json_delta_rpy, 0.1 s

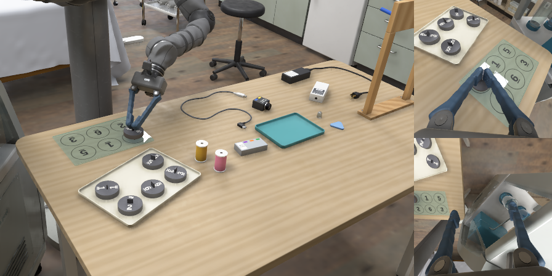R 441 -615 278, 0 0 -100, 0 -100 0, 124. L 467 -179 48, 28 -71 -64, -93 -38 0, 2. Camera 1366 -908 739, -54 65 -53, 74 67 7

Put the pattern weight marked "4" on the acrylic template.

{"left": {"position": {"x": 0.6, "y": 0.4, "z": -2.3}, "grip": 0.00}}
